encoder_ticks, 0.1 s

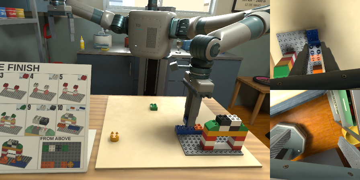R joints 126 63 -106 117 -68 97 -127, 484 -359 271, 0 0 -100, 0 -100 0, 128. L joints 107 53 -119 92 -80 74 -25, 633 401 68, 0 -1 -100, -87 -50 0, 31. Torso joints 634. Base. Camera 1198 438 399, -83 -39 -39, -44 90 5
3487,2762,840,3376,1273,3157,603,128,3260,2650,696,3094,1136,2891,1765,31,634,0,0,2048

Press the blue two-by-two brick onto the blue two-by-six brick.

3487,2762,840,3376,1273,3157,603,128,3250,2649,696,3089,1129,2881,1757,18,634,0,0,2048
